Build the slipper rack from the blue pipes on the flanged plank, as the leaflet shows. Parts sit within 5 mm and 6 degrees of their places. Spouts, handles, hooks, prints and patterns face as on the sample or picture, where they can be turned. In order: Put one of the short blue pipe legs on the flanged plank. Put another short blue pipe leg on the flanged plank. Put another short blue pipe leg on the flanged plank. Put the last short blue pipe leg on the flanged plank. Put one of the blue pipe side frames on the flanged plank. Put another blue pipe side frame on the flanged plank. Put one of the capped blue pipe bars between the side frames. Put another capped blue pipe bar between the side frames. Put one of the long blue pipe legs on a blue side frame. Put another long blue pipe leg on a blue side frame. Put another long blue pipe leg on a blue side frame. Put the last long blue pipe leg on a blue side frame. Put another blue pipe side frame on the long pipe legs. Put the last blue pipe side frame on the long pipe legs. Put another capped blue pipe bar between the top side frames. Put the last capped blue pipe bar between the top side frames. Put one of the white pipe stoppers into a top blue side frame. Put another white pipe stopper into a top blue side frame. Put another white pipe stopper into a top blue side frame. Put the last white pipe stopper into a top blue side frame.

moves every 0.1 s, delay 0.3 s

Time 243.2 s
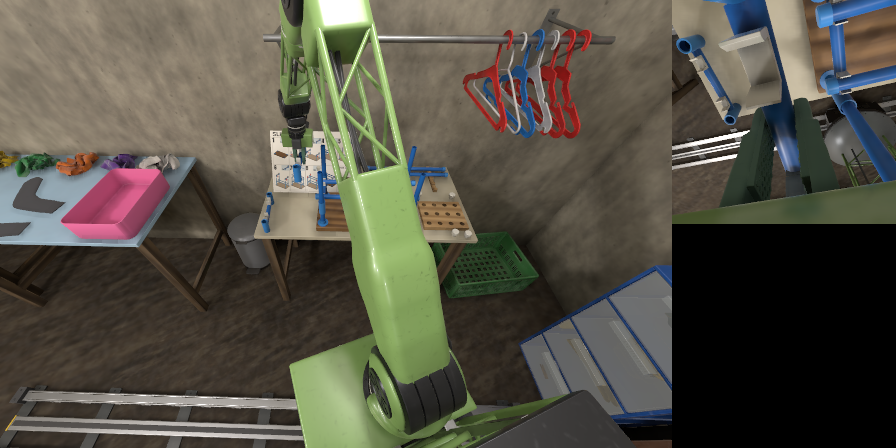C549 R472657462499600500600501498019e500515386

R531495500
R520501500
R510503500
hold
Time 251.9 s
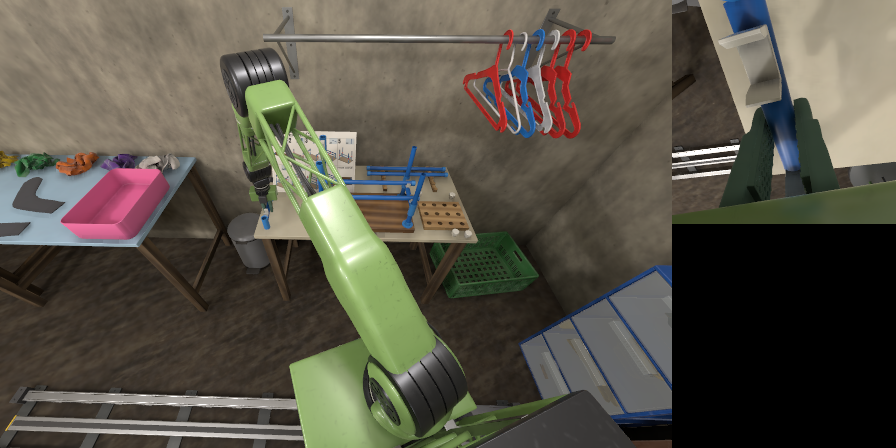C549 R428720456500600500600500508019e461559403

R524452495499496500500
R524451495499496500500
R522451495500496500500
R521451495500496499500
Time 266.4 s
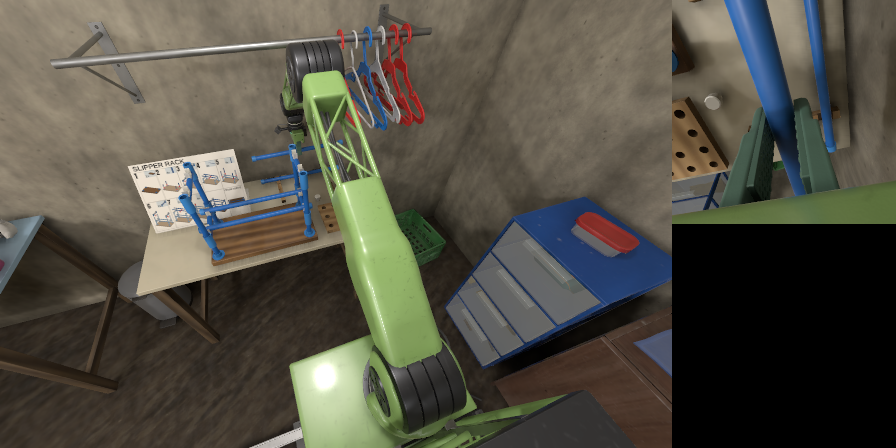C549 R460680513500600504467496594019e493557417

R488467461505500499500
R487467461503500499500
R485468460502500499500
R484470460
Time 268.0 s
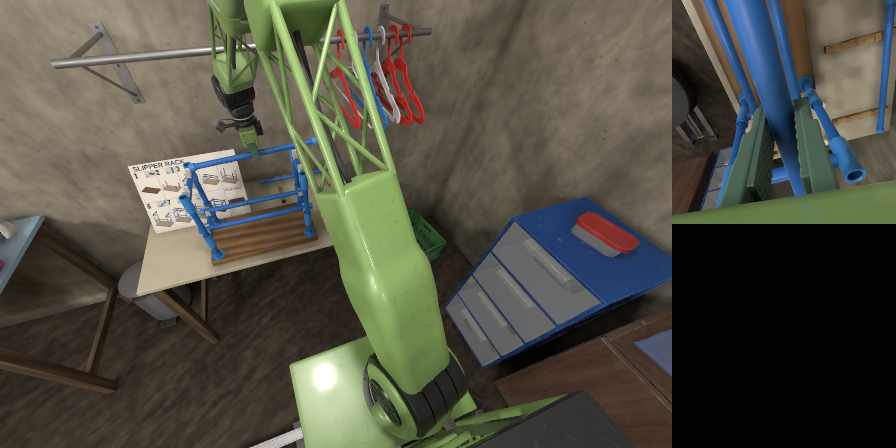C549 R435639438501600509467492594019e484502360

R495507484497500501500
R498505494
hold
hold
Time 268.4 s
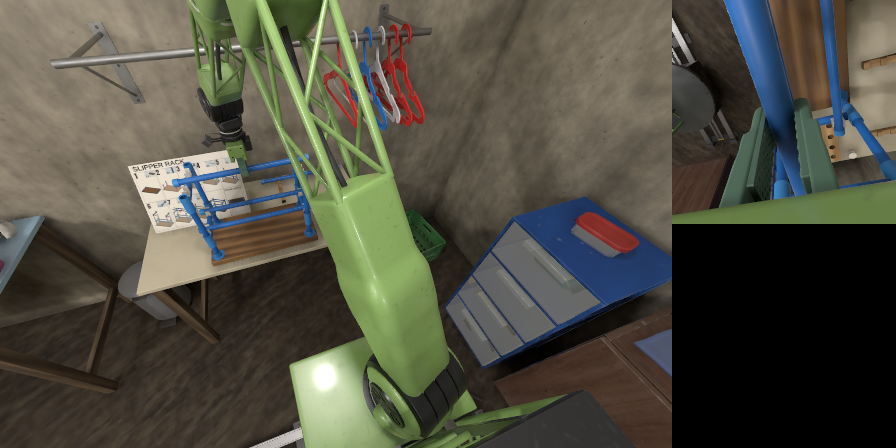C549 R429642421500600501468499595019e481500353

hold
R499503500
R499508500501501499500
R499511501
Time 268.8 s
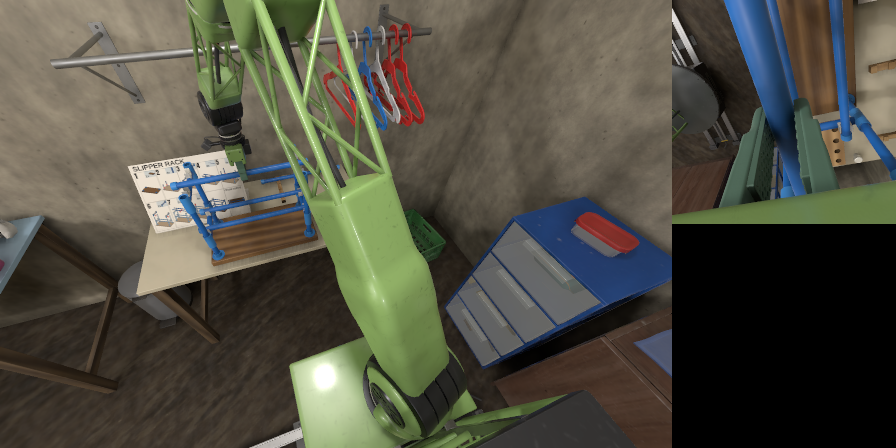C549 R429643419500600500468500595019e480500354

R500511500
R501510500
R500508500
R500505500
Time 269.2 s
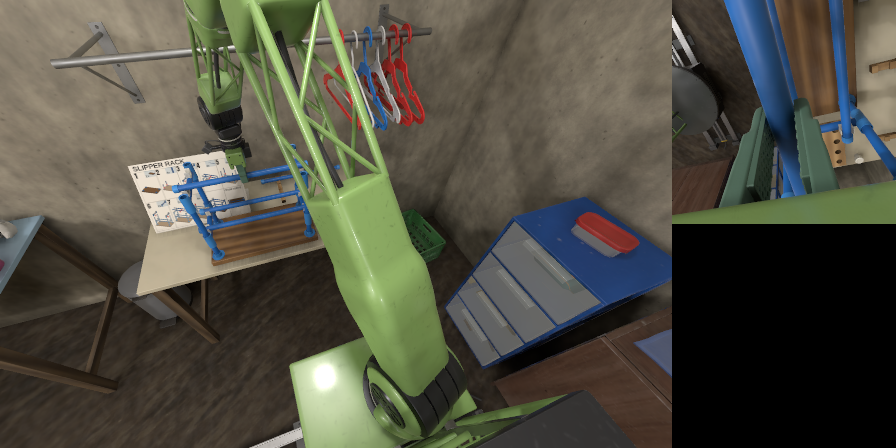C549 R428647419500600501468499595019e479501355

R500502500
hold
hold
R500501500500500500513
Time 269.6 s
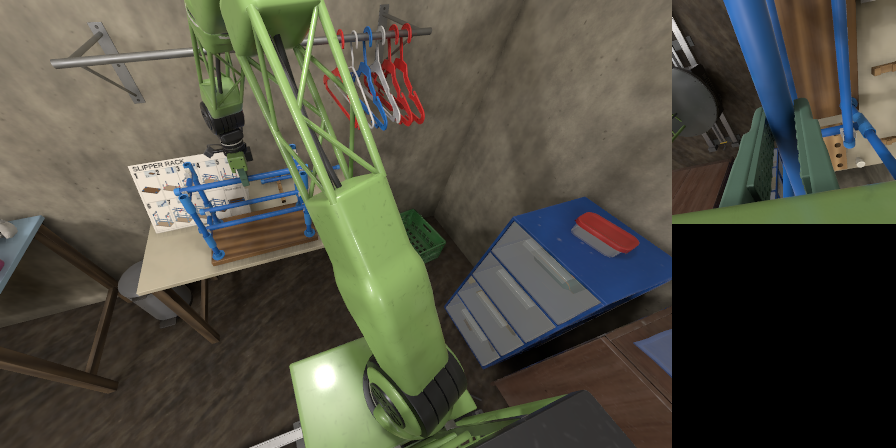C549 R428650419500600501468499595019e478503356

hold
hold
hold
R500496500
R500491500
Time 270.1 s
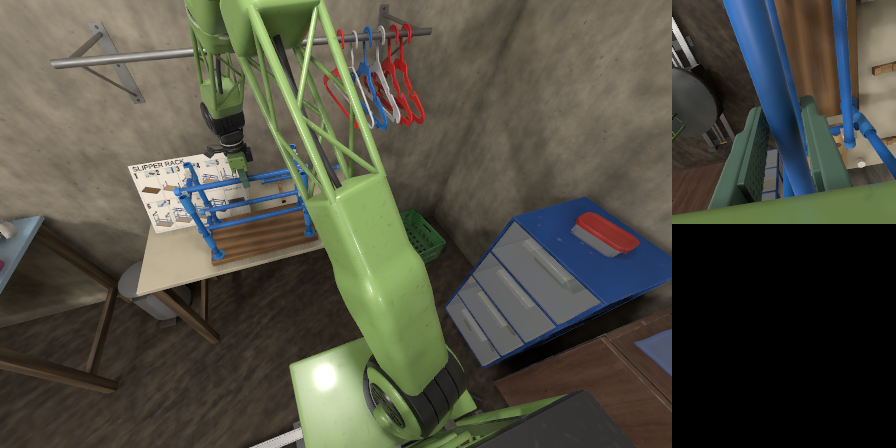C549 R428650419500600501468499595032e478503356

R501481502
R502471506
R504469512
R506476521
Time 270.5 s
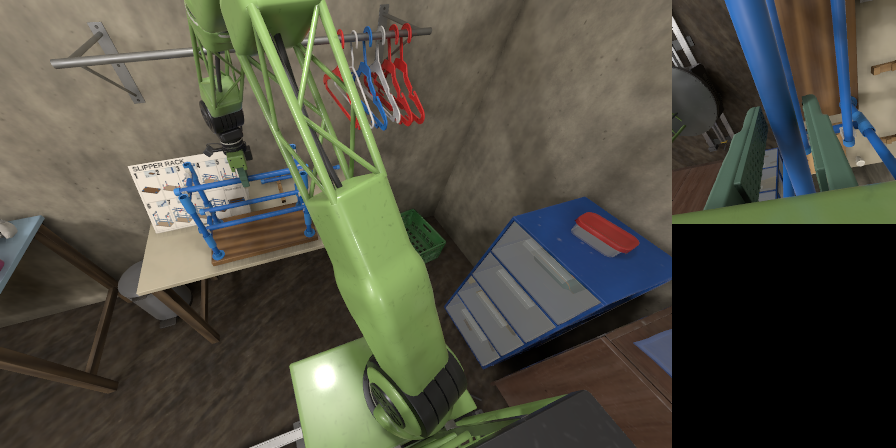C549 R428648419500600501468499595032e478502355

R508491532
R510506541
R511516546
R511522547
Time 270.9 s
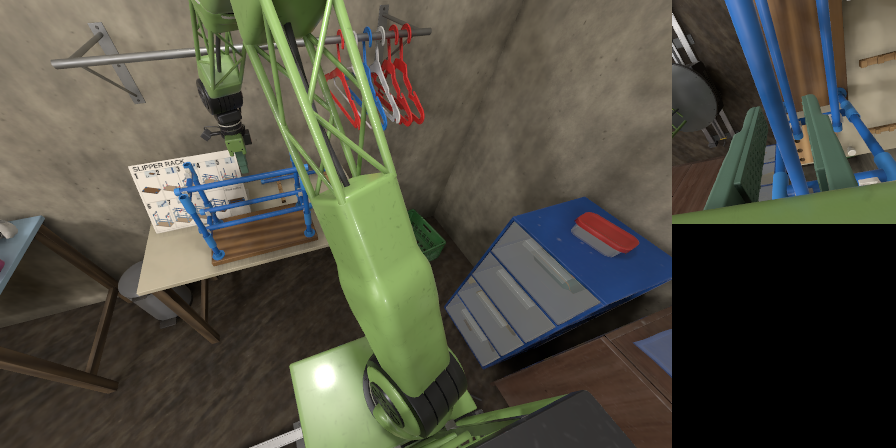C549 R430636425500600501468499595032e483499354

R510525546
R508527546
R506529545
R506530544
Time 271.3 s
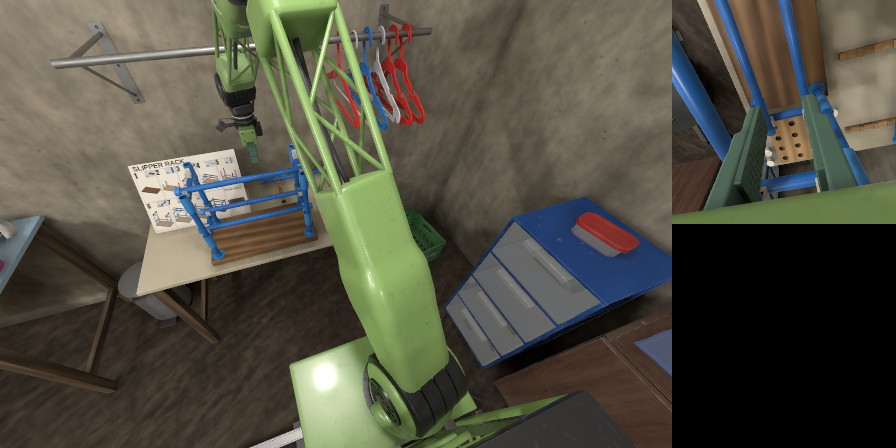C549 R435642443500600500468500595032e483507367

R505530544
R505530544
R507529544
R509528544
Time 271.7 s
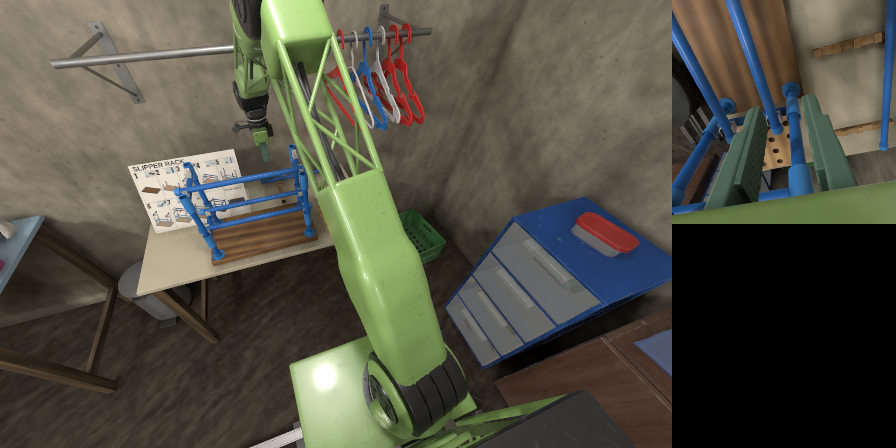C549 R438654463500600500468500595032e482520383

R512526545
R513525545
R514524546
R516523546
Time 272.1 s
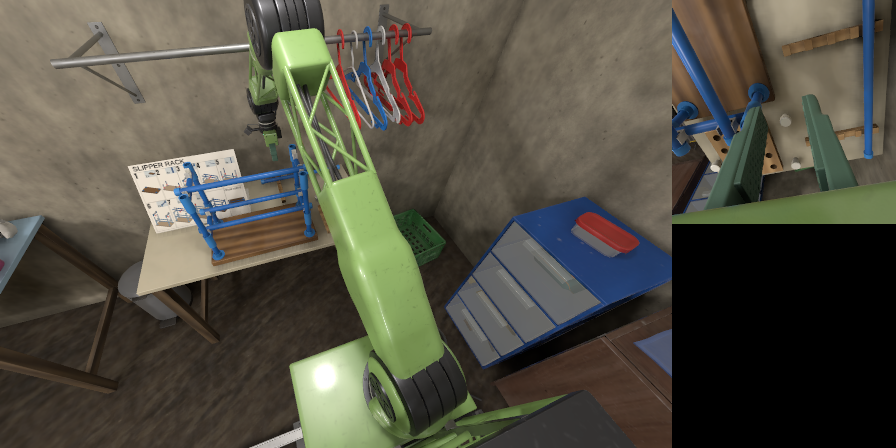C549 R441667482500600500468500595032e482536398

R517523546
R517523545
R517526543500500500500
R517529541
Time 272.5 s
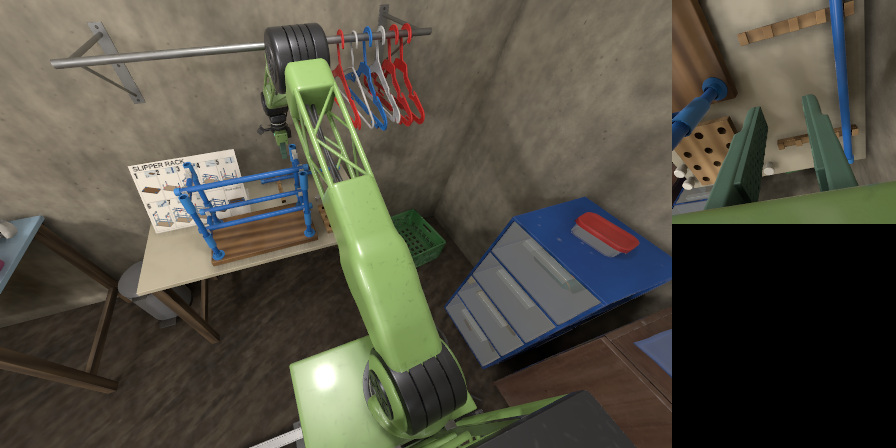C549 R447677502500600500468500595032e485553412

R514532536
R511533529
R507529518
R503521509
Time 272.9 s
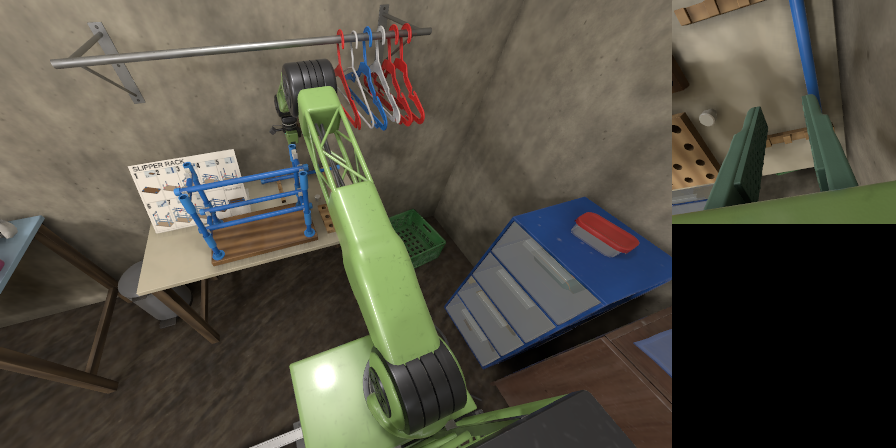C549 R454688521500600499468501595032e489574424

R501512503
hold
hold
hold
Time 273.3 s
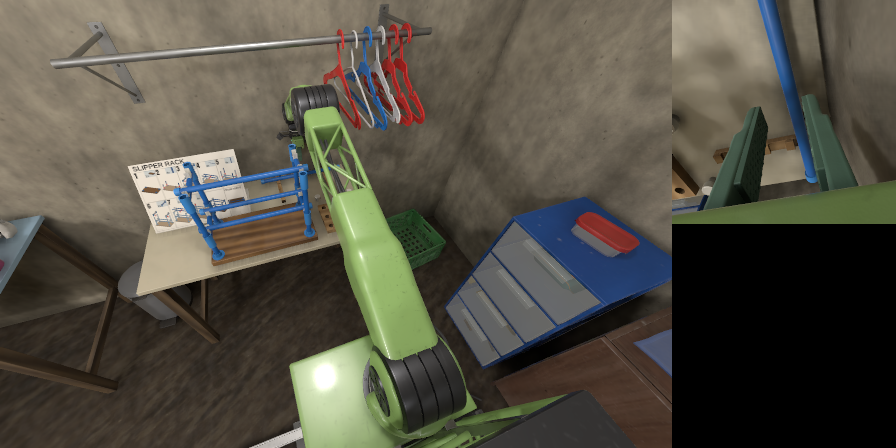C549 R457701530500600499468501595032e490589430

hold
R500506500
R500512500
R500523500
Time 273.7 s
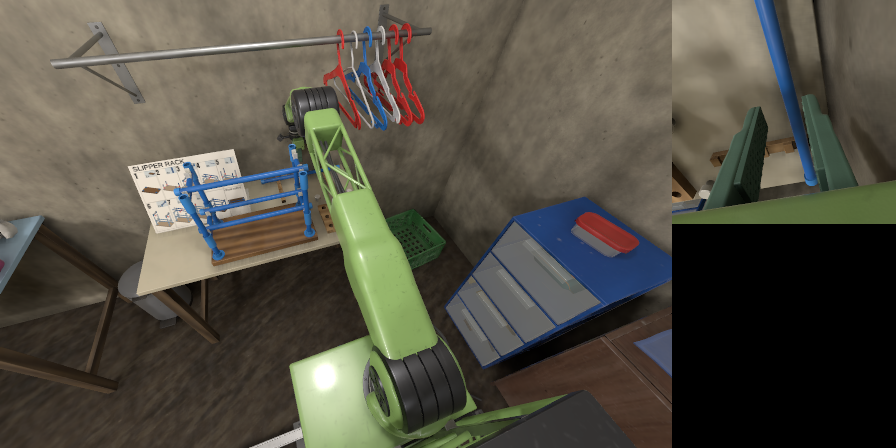C549 R457702530500600500468500595032e490590431

R500530500
R500534500
R500535500
R500535500
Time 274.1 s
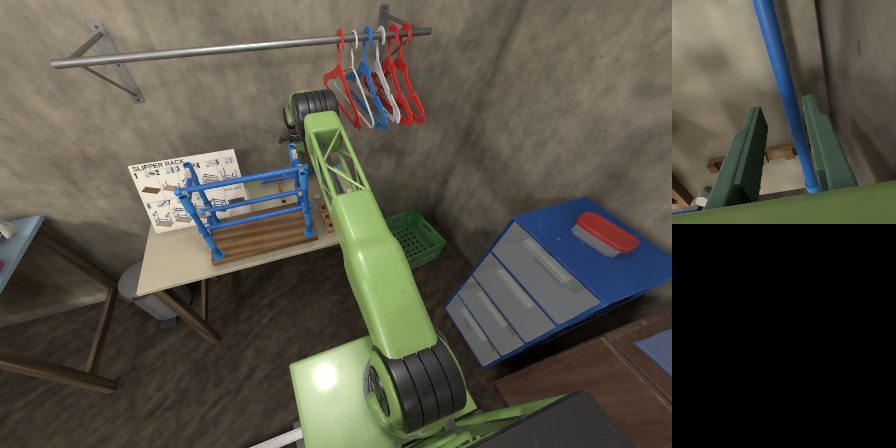C549 R457707530500600500468500595032e490593432

R500534500
R500525500
R500515500
R500507500
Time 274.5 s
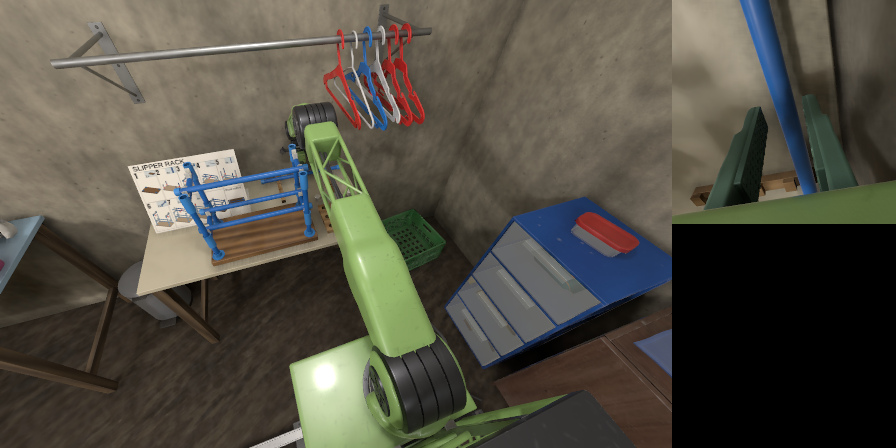C549 R457722530500600500468500595032e489603434

hold
hold
R500499500500500500468
hold
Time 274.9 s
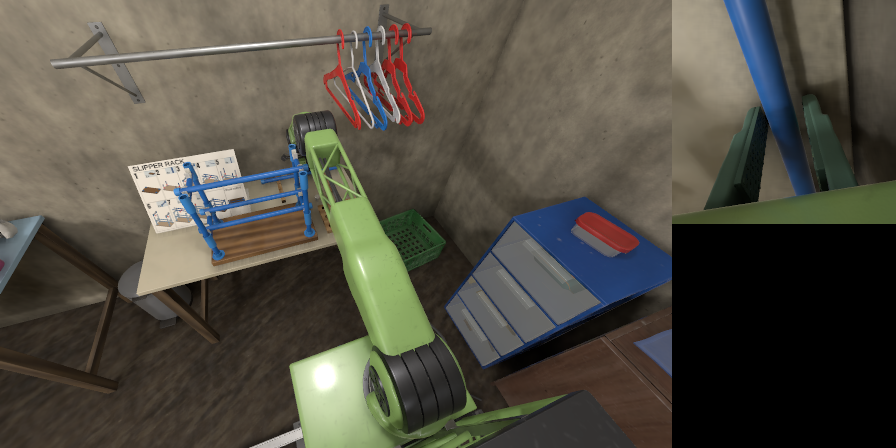C549 R457730530500600500468500595032e489609435

R500500500
hold
hold
hold
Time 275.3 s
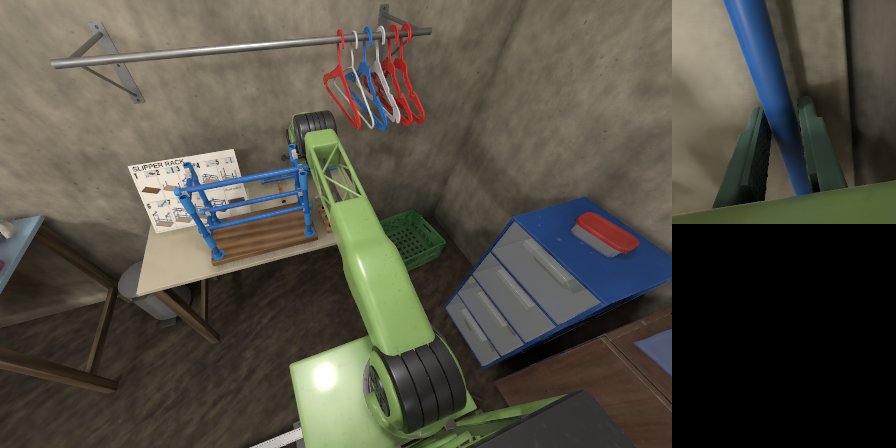C549 R457730530500600500468500595019e489609435

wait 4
R500498500
R500493500
R500486500
R500475500501500500500
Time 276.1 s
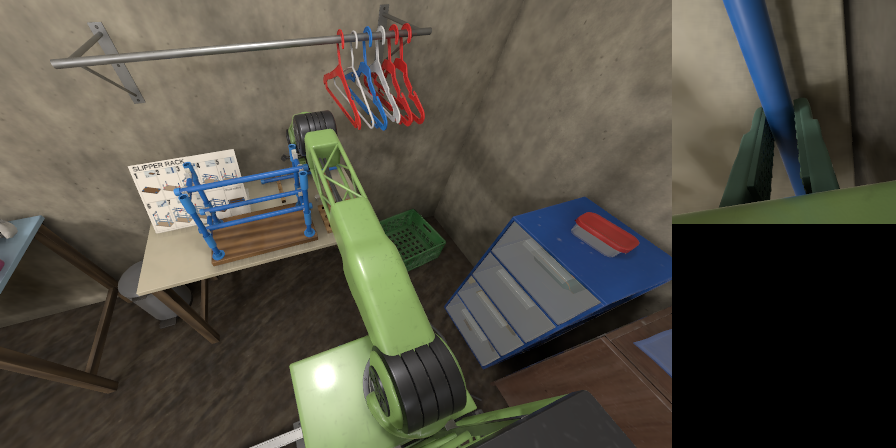C549 R457730530500600500468500595019e489609435

R500465500
R500455499502500501500
R499449499502500501500
R499446495502500501500
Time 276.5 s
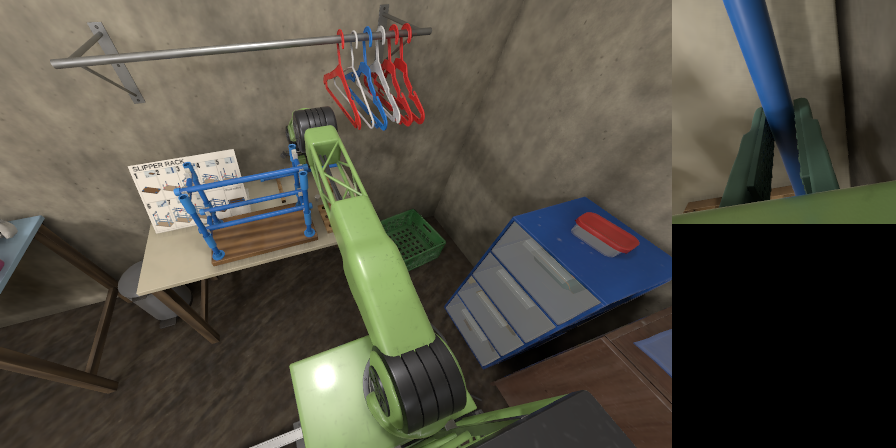C549 R457724530500600501468499595019e489604434

R498448492502500501500
R498449486503500501500
R497451481503500501500
R495457472503500501500
